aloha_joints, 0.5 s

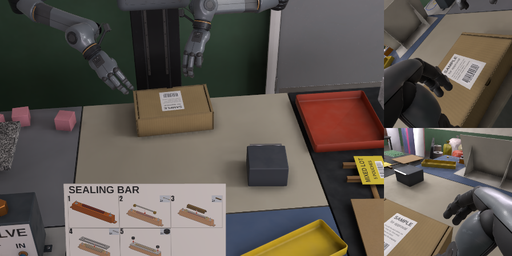R joints 38 75 -48 124 65 -35 59, 563 -111 166, -5 56 -83, 97 21 8, 61, tips 17 8 124, 27 85 125, 6 86 125, -13 41 66. L joints 28 67 -39 143 44 -75 51, 461 122 149, -3 0 -100, -92 39 3, 61, tips 17 -8 123, 27 -85 125, 6 -86 125, -13 -40 67. Torso joints 650. Base. Camera 2226 5 1256, -79 5 -61, 8 100 -2
[0.494, 1.171, -0.686, 2.494, 0.765, -1.303, 0.894, 0.64, 0.017, -0.008, 0.123, 0.027, -0.085, 0.125, 0.006, -0.086, 0.125, -0.013, -0.040, 0.067, 0.664, 1.307, -0.829, 2.163, 1.128, -0.603, 1.037, 0.64, 0.017, 0.008, 0.124, 0.027, 0.085, 0.125, 0.006, 0.086, 0.125, -0.013, 0.041, 0.066, 0.650, 0.000, 0.000, 0.000]

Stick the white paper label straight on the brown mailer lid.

[0.164, 0.589, -0.287, 2.514, 0.562, -1.732, 0.423, 0.64, 0.017, -0.008, 0.124, 0.027, -0.086, 0.125, 0.006, -0.086, 0.125, -0.013, -0.040, 0.067, 0.667, 1.378, -0.802, 2.176, 1.239, -0.586, 0.974, 0.64, 0.016, 0.008, 0.123, 0.027, 0.086, 0.124, 0.006, 0.086, 0.124, -0.013, 0.041, 0.067, 0.650, 0.000, 0.000, 0.000]
